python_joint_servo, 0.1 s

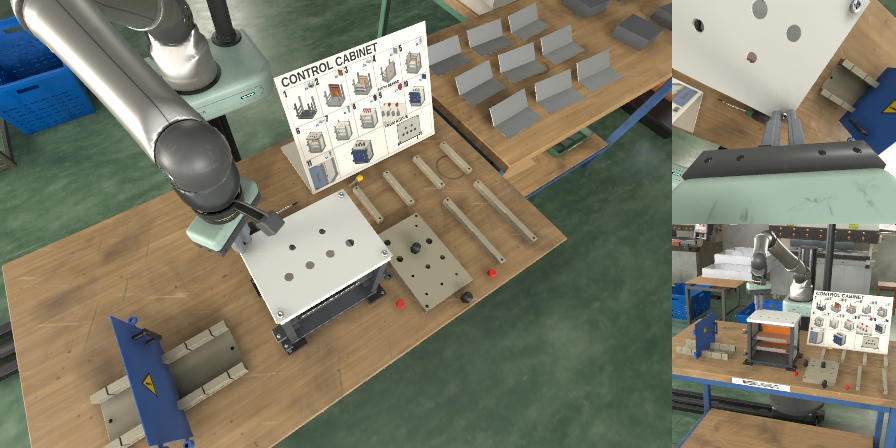R joints 36 49 53 73 -38 76 -21, 650 -86 235, 0 0 -100, 58 -81 0, 9. Torso joints 593. Base. Camera 935 -81 750, -40 26 -88, 52 86 2
arm.servo_j([0.636, 0.853, 0.918, 1.268, -0.664, 1.328, -0.359])
arm.gripper.move(0.009)
torso.move(0.593)
base.move(0.000, 0.000, 0.000)

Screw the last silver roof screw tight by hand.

arm.servo_j([0.585, 0.812, 0.804, 1.267, -0.574, 1.293, 0.071])
arm.gripper.move(0.000)
